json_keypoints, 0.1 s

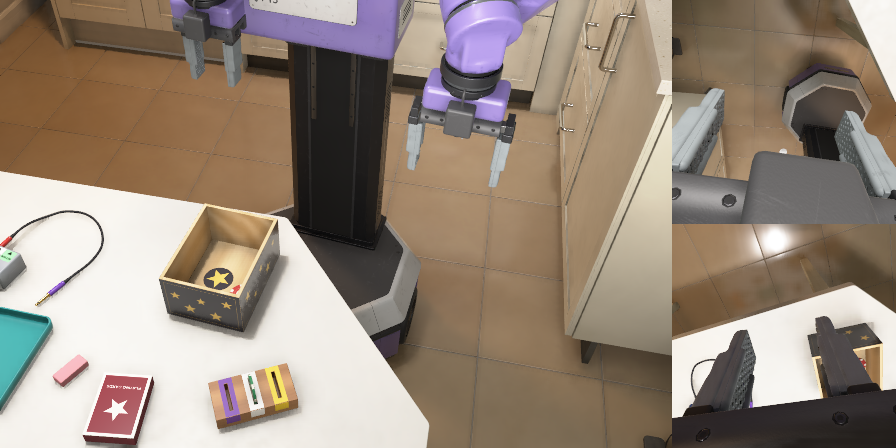R 361 -57 234, 0 0 -100, 3 100 0, 51. L 483 333 253, 0 0 -100, 0 -100 0, 94. Camera 1180 387 828, -67 -20 -71, -30 95 2
{"right": {"points": [361.3, -57.1, 354.3, 360.2, -92.5, 234.3, 362.2, -21.8, 234.3]}, "left": {"points": [482.8, 332.6, 372.7, 482.9, 275.7, 252.7, 482.9, 389.7, 252.7]}}

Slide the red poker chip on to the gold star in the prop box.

{"right": {"points": [409.0, -37.3, 326.2, 404.5, -61.8, 206.2, 413.2, -12.8, 206.2]}, "left": {"points": [483.6, 332.9, 372.4, 483.6, 275.9, 252.4, 483.6, 389.9, 252.4]}}
